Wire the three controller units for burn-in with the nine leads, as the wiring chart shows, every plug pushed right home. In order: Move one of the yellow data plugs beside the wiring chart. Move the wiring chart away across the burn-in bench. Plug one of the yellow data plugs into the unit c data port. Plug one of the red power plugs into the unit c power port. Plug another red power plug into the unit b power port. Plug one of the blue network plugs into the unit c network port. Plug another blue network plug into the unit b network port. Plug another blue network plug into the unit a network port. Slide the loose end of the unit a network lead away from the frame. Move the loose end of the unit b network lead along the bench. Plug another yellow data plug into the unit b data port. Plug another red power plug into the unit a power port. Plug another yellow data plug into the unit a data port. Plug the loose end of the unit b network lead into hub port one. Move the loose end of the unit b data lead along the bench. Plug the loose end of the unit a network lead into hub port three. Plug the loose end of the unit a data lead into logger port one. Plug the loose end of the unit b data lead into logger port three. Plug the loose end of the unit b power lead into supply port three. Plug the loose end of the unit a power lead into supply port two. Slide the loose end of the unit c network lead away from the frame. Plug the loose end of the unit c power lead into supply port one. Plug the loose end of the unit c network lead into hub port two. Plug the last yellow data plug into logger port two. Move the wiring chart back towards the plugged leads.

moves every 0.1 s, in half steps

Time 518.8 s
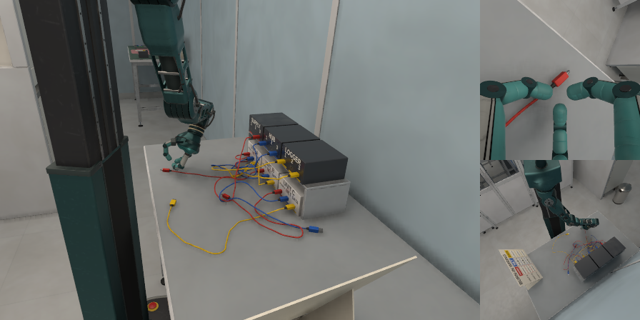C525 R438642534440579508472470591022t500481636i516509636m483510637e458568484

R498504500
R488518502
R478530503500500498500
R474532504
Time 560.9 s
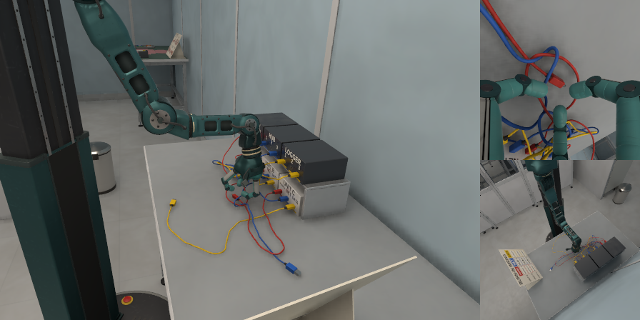C525 R502643488469592525428460557028t500476636i518511637m481511636e446570461

R501502497503500503500
R500502500503500503500t500499500
R500502500503500503500t500502498i495497497m505497497
R498502501t500501500i499500500m501500500
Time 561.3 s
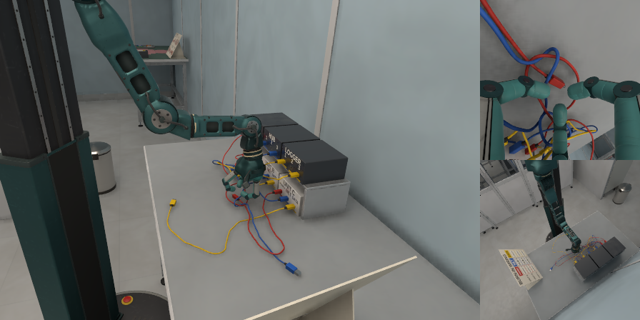C525 R502644488467590527429457556022t500478636i516509636m484509635e448570461

R498502501501500504500t500502499i497498498m503498498
R498502501503500503500t500501501i502501501m498501501
R499502503503500503500m498501501
hold
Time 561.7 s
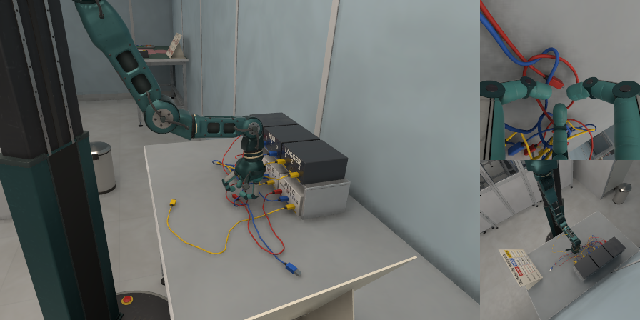C525 R501644488465589528430455555022t500480636i516509636m484509636e448570461

R499504503501500502500
R498504501
hold
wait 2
R498502501499500498500
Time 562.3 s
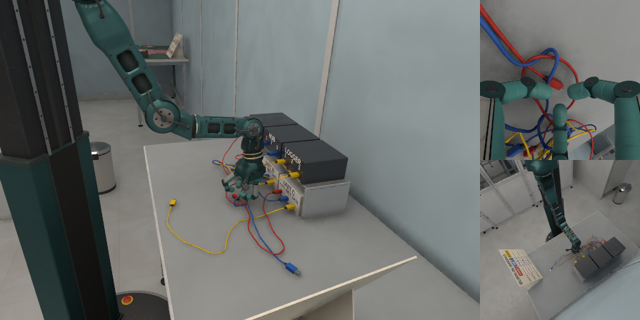C525 R501645489464589528430454555023t500480636i517510636m483510636e449569461

R498506501490500488500
R498510501480500477500
R496514501476500470500
R499514503476500470500
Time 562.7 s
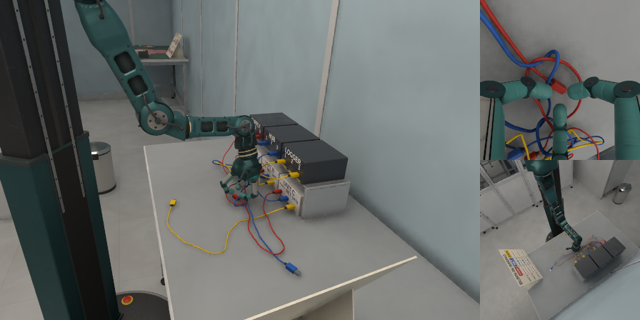C525 R501647488477596518425471560023t500480636i517510636m483510636e443572462

R499512503476500470500
R500512500476500470500
R498512501476500470500
R498512501476500470500
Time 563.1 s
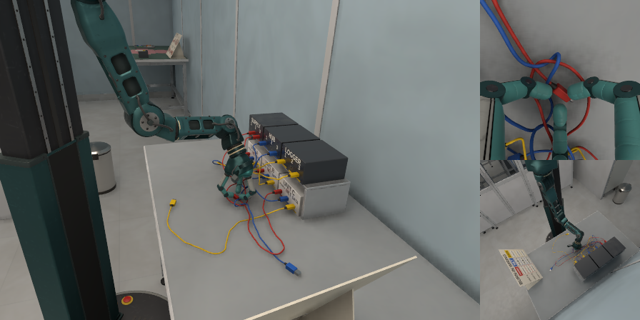C525 R501649488499600501422498562023t500480636i517510636m483510636e436573463

R500512500476500470500
R499512498478500471500
R500506500486500481500
hold
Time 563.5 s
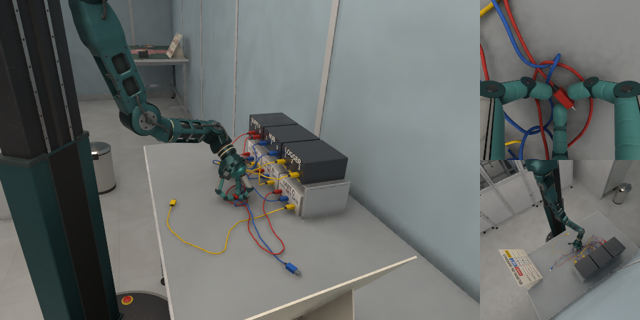C525 R502651488517597486424522561023t500480636i517510636m483510636e433574465

hold
hold
Rt500505500i496498500m504498500
hold
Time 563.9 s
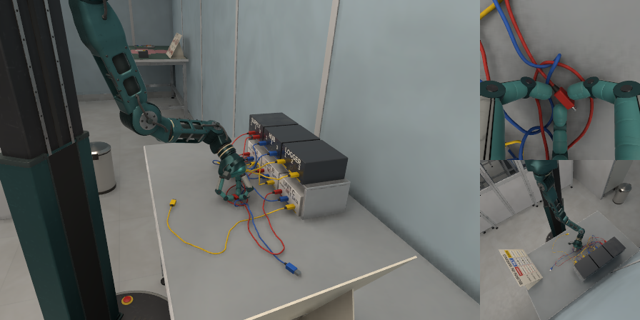C525 R502651488518597486424523561022t500481636i516510636m483510636e433574465

Rt500505500i496498500m504498500
R500502500t500499500i499500500m504498500
Rm504498500
Rt500501499i497498498m502499499
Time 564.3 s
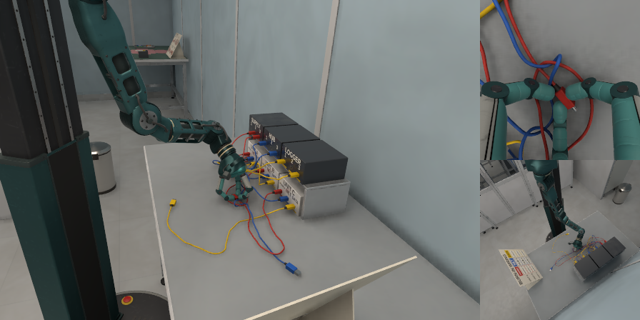C525 R502651488518597486424523561016t500483636i515508637m487507637e433573465

Rt500505498i493496496m505497496
Rt500508496i489494493m508495493
Rt500508495i488493492m510495492
hold
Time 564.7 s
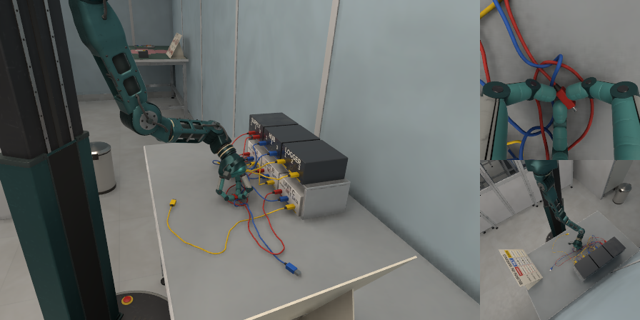C525 R502651488518597486424523561013t500486635i515509637m488507636e433573465

hold
hold
R496492501t500508496i484491489m512493491
R493480504t500508495i483490488m512493490
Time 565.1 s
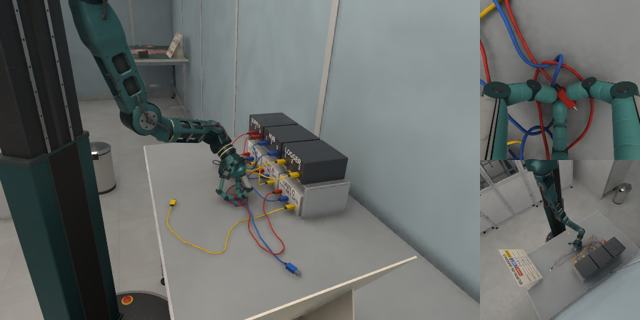C525 R502651488517597486424522561012t500487634i515509638m489506635e433574465

R487476510t500507496i485491489m510494492
R481478514t500505497i486492490m508495494
R475480520
R472484523
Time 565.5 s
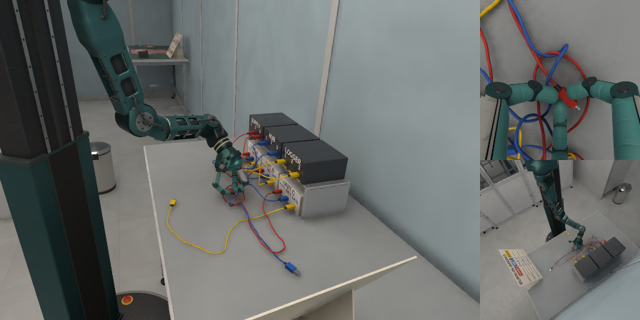C525 R498646491518597486424523561011t500488634i516509638m490506635e430574464

R467490527
R465496528
R463500530
R465500528
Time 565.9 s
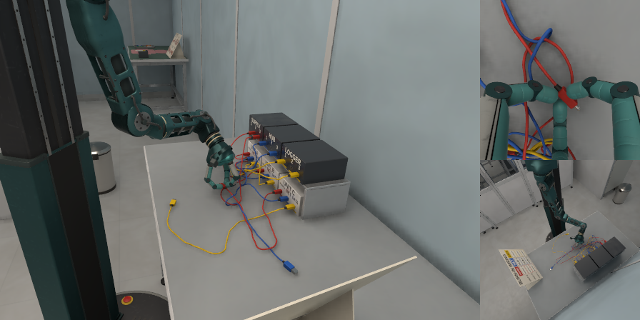C525 R491645496518597486424523561011t500488634i516509638m490506635e428575465

R476500518
hold
R500500500
hold
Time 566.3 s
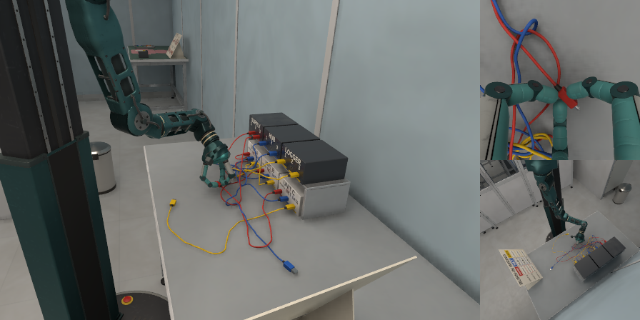C525 R488645499518597486424523561011t500488634i516509638m490506635e427575466

R497500503501498502500
R481502514497492503500
R464504526492484502500
R453504531492480502500
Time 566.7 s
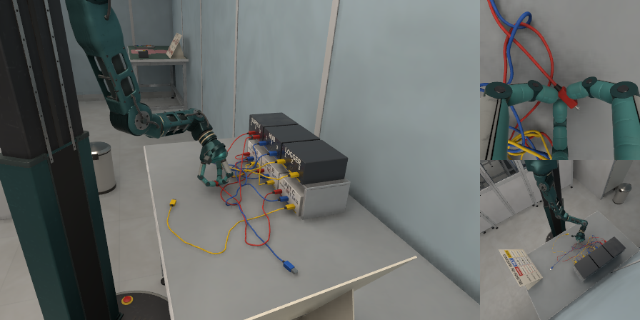C525 R484645501517597485420523556011t500488634i516509638m490506635e426575466

R451506532493480504500
R458510528495482504500
R467512523496486501500
R472516519500488500500
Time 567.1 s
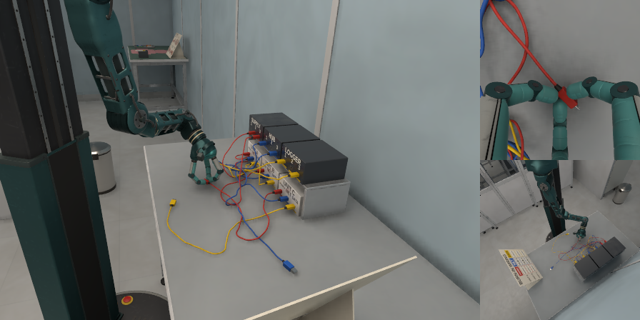C525 R475647507518597483413524544011t500488634i516509638m490506635e424575468

R476518518501490502500
R485518511501494502500
R494514506
R498510501
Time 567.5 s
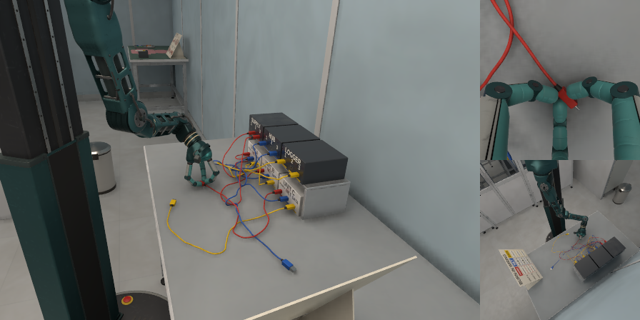C525 R472651509518597483411524540011t500488634i516509638m490506635e423574469

R500504500
hold
Rt500506496i484491489m510494493
Rt500504498i489494493m506496496
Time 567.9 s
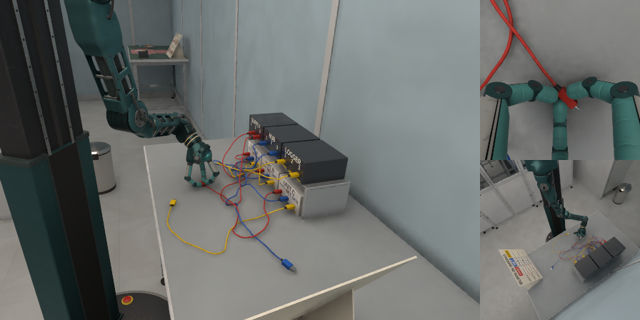C525 R472651509518597484411523540011t500488635i516509638m490506635e423574469

Rt500501499i496498498m502499499
Rt500499500i501500500m499500500
Rt500498500m499501500
Rt500497500i502501500m498501500
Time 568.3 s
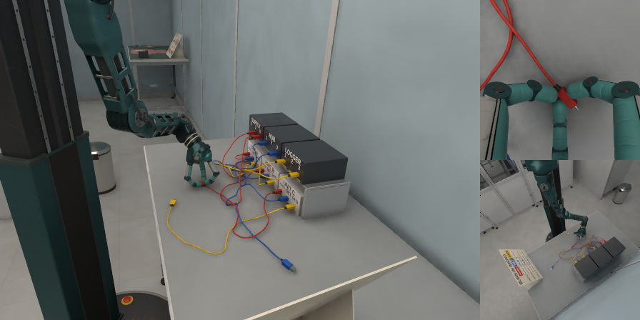C525 R472651509518597484411523540013t500487635i517510638m489506635e423574469

Rt500497500i502501500m497502500
Rt500497500i503502500m497502500
Rm496502500
Rt500497501i500500499
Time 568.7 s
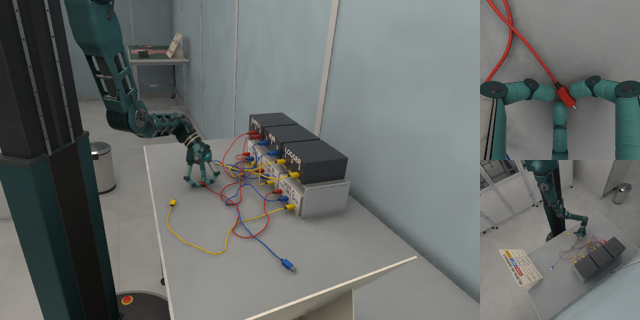C525 R472651509518597484411523540020t500483635i519511638m486508635e423574469

Ri498499499m497501501
R500498500t500498501
R497488503t500499501i498499499
R495476504t500499501
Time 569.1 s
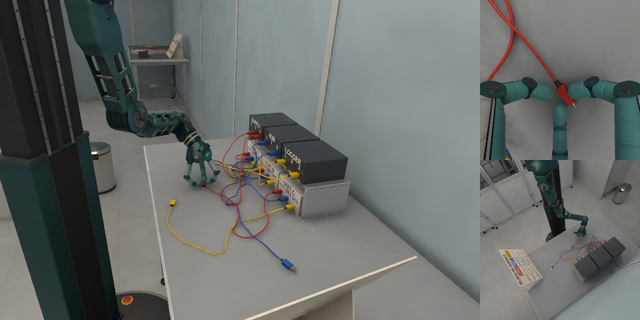C525 R471649510518597484411523540022t500481636i517510637m484509636e423574469

R494462506
R492456507
R495470504
hold
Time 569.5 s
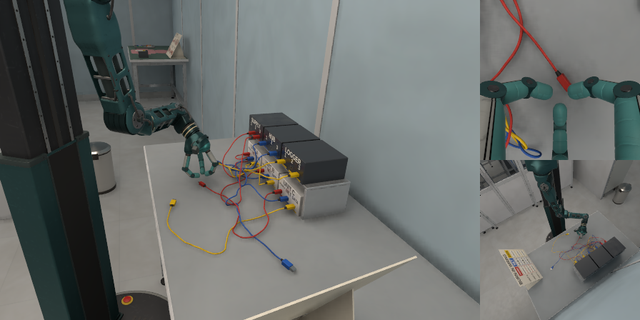C525 R470643511518597484411523540022t500481636i517510637m484509636e422575467

R500500500
R500500500
R500500500501502502500
R503498497505520509500
R505496496510538518500
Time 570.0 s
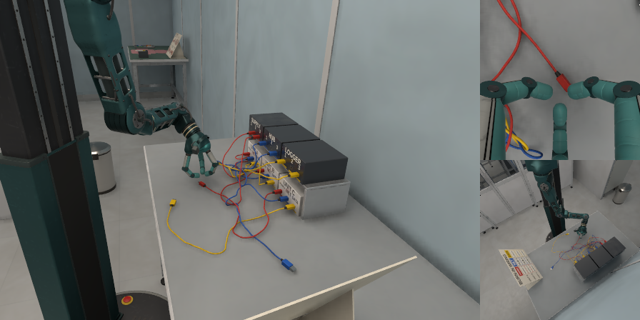C525 R470643510515598484413521545022t500481636i517510637m484509636e423575468

R507496496512548524500
R506498494510550526500
R506498494510550526500
R506498492512550526500
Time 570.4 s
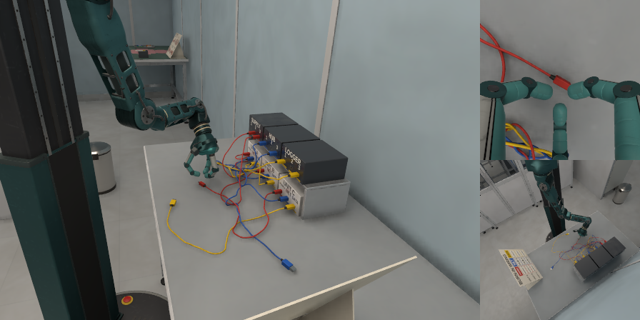C525 R471642510493599491432502573022t500481636i517510637m484509636e430573472

R506498492512550524500
R506500492512550524500
R506502492510550526500
R506504492510550526500
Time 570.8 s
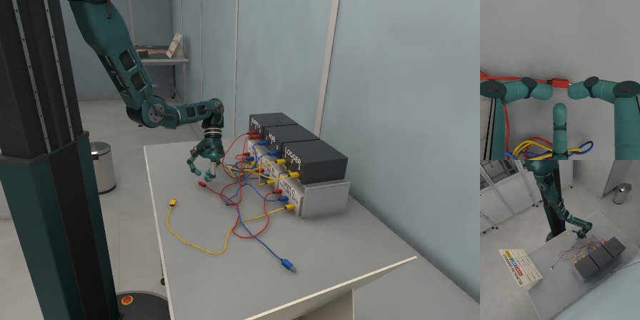C525 R471642508474596505464485592022t500481636i517510637m484509636e437571473

R506504492512550526500
R504506492512548524500
R503506491512548524500
R503508491512550524500
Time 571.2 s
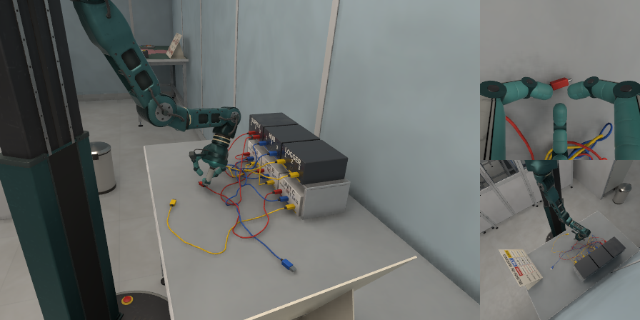C525 R472643507463590524502474597022t500481636i517510637m484509636e444569471

R503508491512550526500
R504508492510546524500
R503506495507530515500
hold
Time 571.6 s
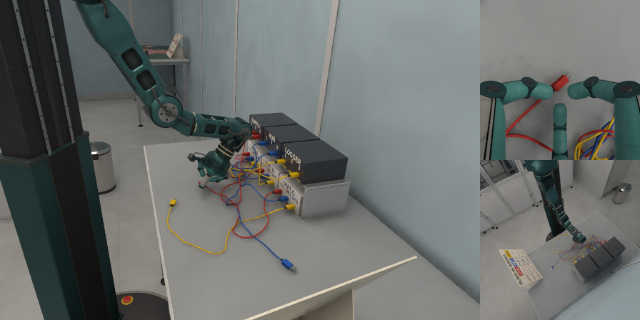C525 R473645506460581543536471589022t500481636i517510637m484509636e449568468

hold
hold
R495510506500498500500
R490522509500496500500
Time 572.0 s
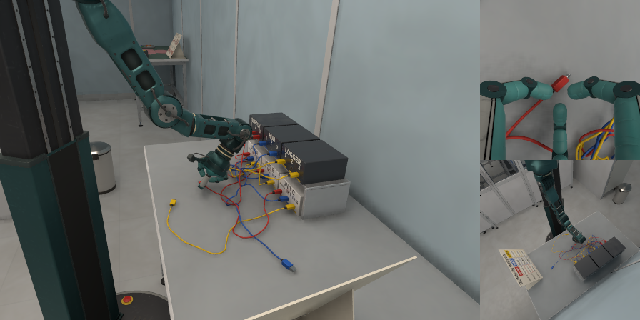C525 R472645507460581543536471589022t500481636i517510637m484509636e449568468

R487522512
R487516512
R491512511
R492512507
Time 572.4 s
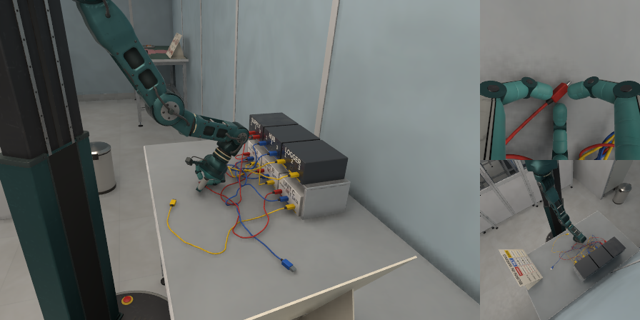C525 R470649509459581542535471589022t500481636i517510637m484509636e449567470

hold
R498502501
hold
Rt500503500i497498500m502499501
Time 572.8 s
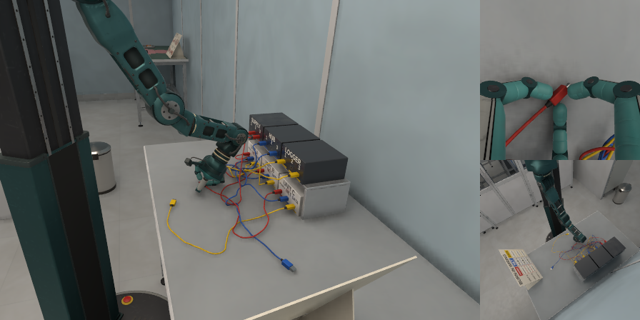C525 R469650510460581543535470589022t500481636i517510637m484509636e449567470

Rt500505500i495497499m504498500
hold
Rt500504500i495497500m504497500
Rt500499500i496498500m500500501
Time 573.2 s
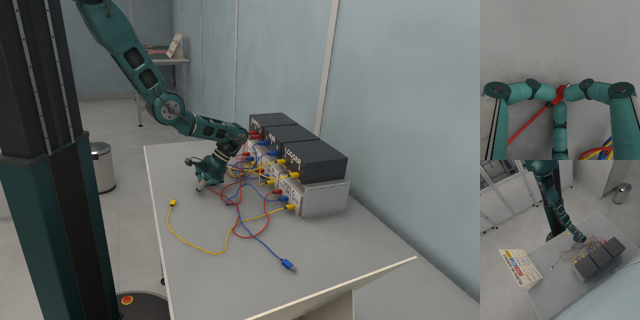C525 R470650510460581543535470589013t500485637i512507636m486508637e449567470

Ri496498500
Ri496497500
Ri496498500m500500499
Ri496498500
Rt500503499i497498498m504498498
Rt500504498i496498497m506497497
hold
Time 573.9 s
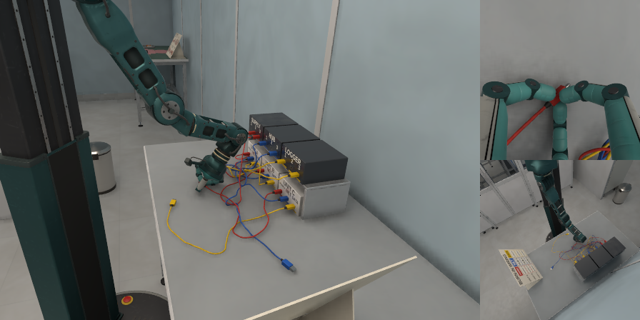C525 R469650510459581543535470589009t500485636i507504636m487508637e449567470

Rm505497497
Rm506496496
Rt500504497m507496495
R498500501500502500500t500505497i498499499m508495495
R493484511508512500500
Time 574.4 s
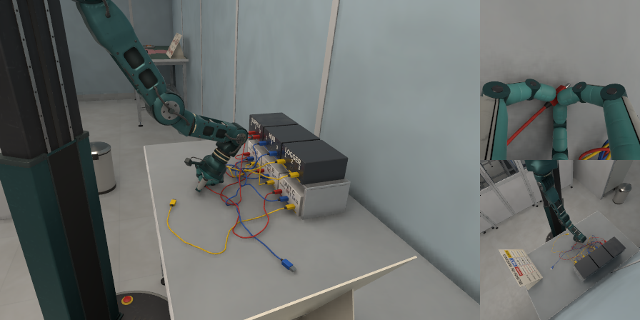C525 R469650510460581543535470589007t500485636i505503634m487508636e449567470

R486464521514526498500t500506496i497498498m509494493
R482454529516538497500i498499499m510494493
R477456534512546498500t500507495i498499499m510493492
R478458538509550501500m511493491
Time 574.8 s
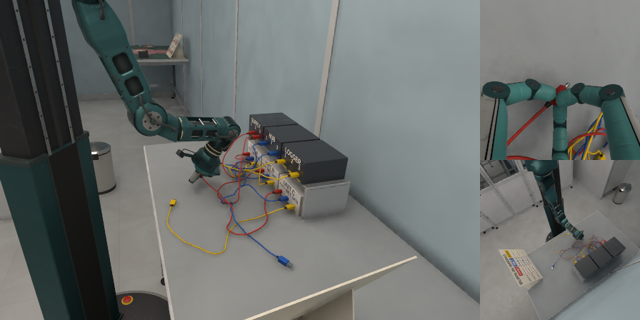C525 R466642516474577558555462575006t500485636i503502633m487508637e437573462

R479460540509552501500t500508494m512492490
R484458543507552502500t500509493i498499499m512492489
R485452545503552503500i497499499m513491489
R488448548499554504500t500510493m513491489
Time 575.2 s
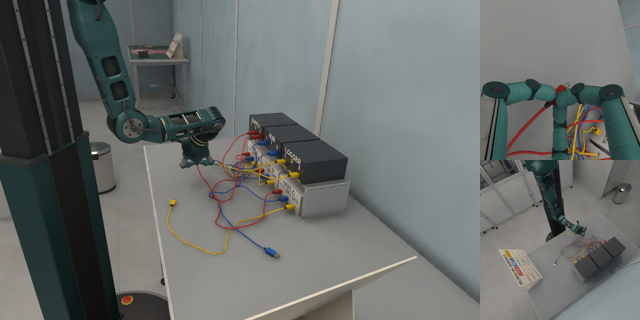C525 R463633525497575566578461548005t500485636i503502633m487508637e426576457

R490446549499554504500t500510492i497498499m514490487
R496446554498552507500t500511491m515490486
R504444560498552507500m515489486
R512444565498552507500t500510492i500500502m513490488
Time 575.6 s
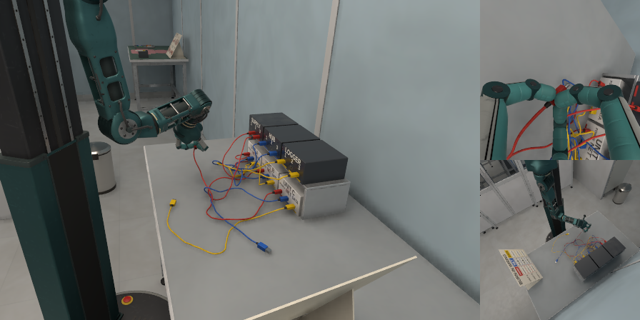C525 R462621536519577561592465516004t500485636i501501632m487508637e422576456

R519446567496552508500t500508493i503502504m511491489
R530456564496552508500m511491489
R541468558497552505500t500509493m511490489
R553478555499552503500m511490489
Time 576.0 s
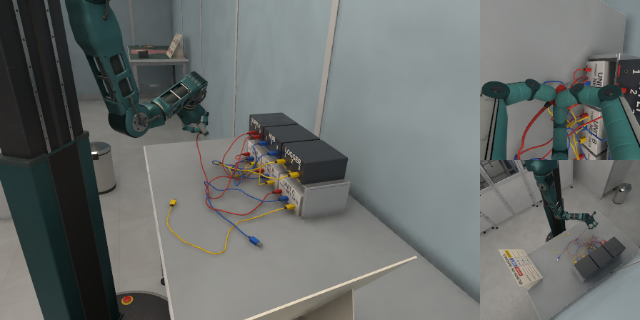C525 R469612549536580549593469482005t500485636i502501633m487507637e427575465

R558484553499552503500i501501503m512489488
R562488550499550503500t500511491i499500501m513488486
R565494547499548503500t500512490i498499500m515488484
R565504541499540503500m515487484
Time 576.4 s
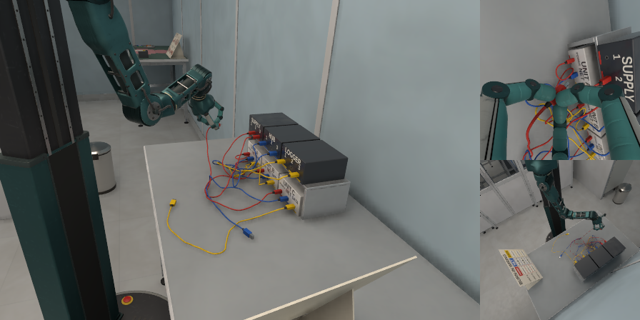C525 R482610559549581532581470450006t500485636i503502633m487507636e433570478

R564514530500532500500i498499501m515487484
R566520523500526500500i499499501m514487484
R565522520500522500500m514487484
R560520519502516499500i500500501m514487484
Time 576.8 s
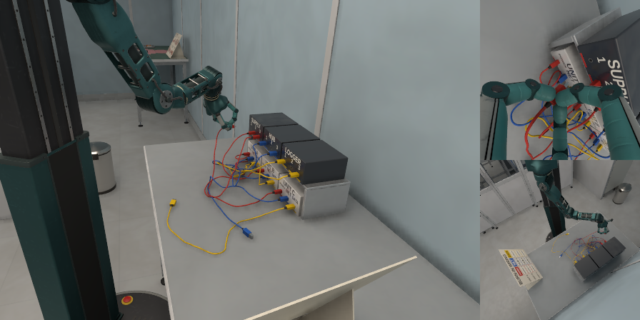C525 R496613565554582520569470434005t500485636i503502634m487507636e440564487

R551520516501508497500m514487484
R544516514m514487484
R537510512500502500500i500500502m514487484
R521504506m514487484
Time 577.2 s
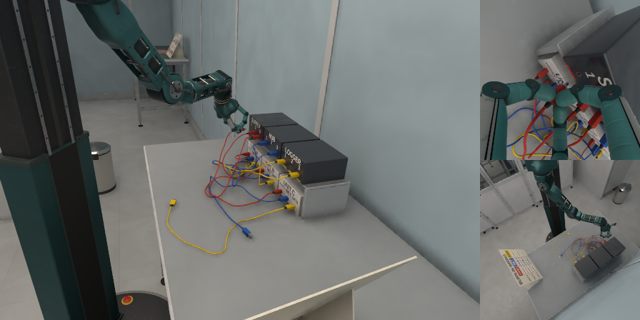C525 R505617568556581518566470431005t500485636i503502634m487507636e447558492

R507502502t500509493i502501503m511489489
Ri502501502m510490489
R500498500t500510492m511489488
Rm511489488
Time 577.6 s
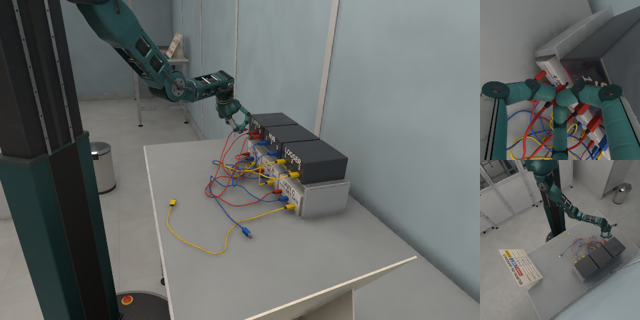C525 R506617569556581518566470431006t500485636i503502634m487507636e447557493

Rm511489488
Rm511489488
Rm511489488
Rm511489488
R502500499m511489488
R509498503503506495500m511489488
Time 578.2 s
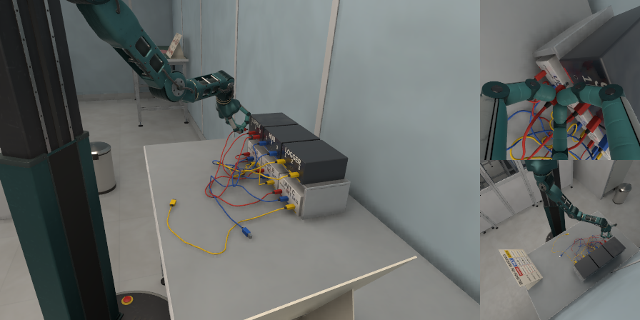C525 R507617569556581518566470431007t500485636i504502635m487507636e447557493

R516496505504510492500m511489488
R514498506503508495500m511489488
R512500505m511489488
R509500503m511489488
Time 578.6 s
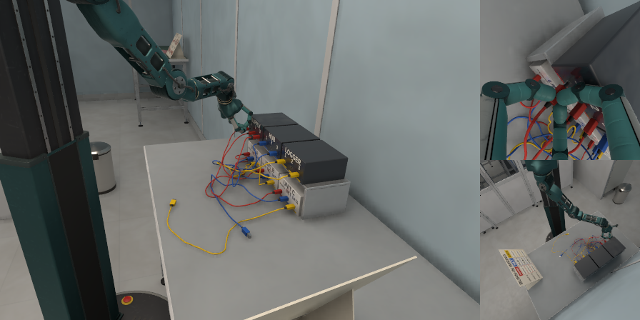C525 R509617570559579517561469427007t500485636i504502635m487507636e448556494

R511500503i500500501m512488487
Rt500511491i499499500m513488486
Rt499512490i498498499m515487484
Rt499513490m515487484
